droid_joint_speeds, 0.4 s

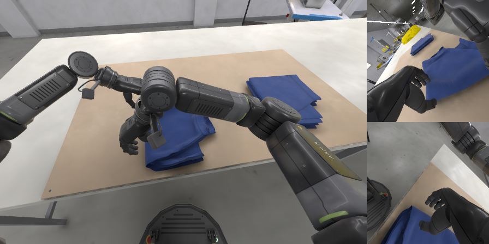R joints 82 5 -70 106 81 -83 -4, 335 122 82, 3 -14 -99, -17 98 -15, 45, tips 15 17 124, 21 77 125, 4 77 125, -13 77 122, -28 79 109. L joints 79 50 -65 93 110 -65 -45, 519 152 80, 3 -17 -98, -17 97 -18, 45, tips 15 -17 124, 21 -77 125, 4 -77 125, -13 -78 122, -27 -80 110. Torso joints 202. Base. Head 0 45. Camera 141 2 472, 60 0 -80, 0 -100 0

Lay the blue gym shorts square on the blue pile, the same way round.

[-0.05, 0.02, -0.04, 0.00, -0.04, 0.03, -0.02, 0.47, 0.000, -0.008, 0.000, 0.000, 0.007, 0.000, 0.000, 0.005, 0.000, 0.000, 0.007, 0.000, 0.000, 0.007, 0.000, -0.05, 0.00, -0.01, -0.01, -0.02, 0.04, -0.03, 0.47, 0.000, 0.007, 0.000, 0.000, -0.007, 0.000, 0.000, -0.007, 0.000, 0.000, -0.007, 0.000, 0.000, -0.005, 0.000, 0.000, 0.000, 0.000, 0.000, 0.00, 0.00]
